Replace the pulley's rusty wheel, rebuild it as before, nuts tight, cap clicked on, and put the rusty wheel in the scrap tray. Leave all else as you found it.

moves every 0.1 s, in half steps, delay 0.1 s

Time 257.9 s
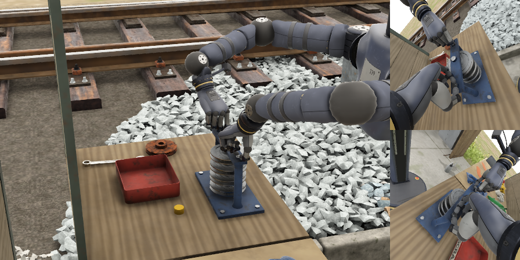C525 R517688655499600500548501412003t518534607i518561609m506544564r490541557l479541552e556630729 L530688609500600499549499413004t517466607i518439609m506456564r490459557l478458551e582612526

R503502499500560500500 L495500502501562498500m500499499r500498499
R503502499500574500500r500502499e531470547 L497500503503574499500
R503500499500584500500e531448541 L499500504503584499500
R503502499500578500500 L499500504503578499500
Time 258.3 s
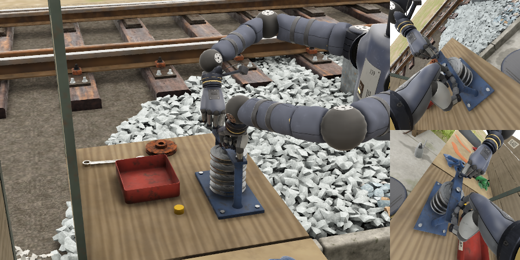C525 R517688656500600501491501400004t518534607i518561609m506545563r490543556l478542551e563623741 L530688610500600499491499400004t518466607i518439609m506455563r490457556l478458551e577628528

R503502499498566499500e516442509 L499500504503566499500
R503502499497558501500 L500500504500558500500
R503502499500556500500e506448490 L500500504500556500500
R503502497500554500500e502478494 L500500504501556498500
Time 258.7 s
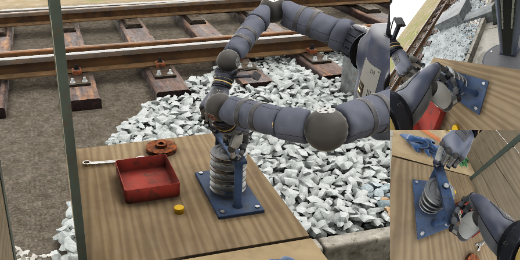C525 R517688656500600500451500413004t517534607i518561609m506545563r490543556l478542551e566613742 L530688610499600499452499412004t518466607i518439609m506455563r490457556l478458551e572631535

R503502497500556500500e499508502 L500500504501556498500
R501502496500558500500e494534504 L501500503501558498500
R501502496500562500500e488550502 L503500503501564498500
R501500498500580500500e478552485 L503500503498582499500
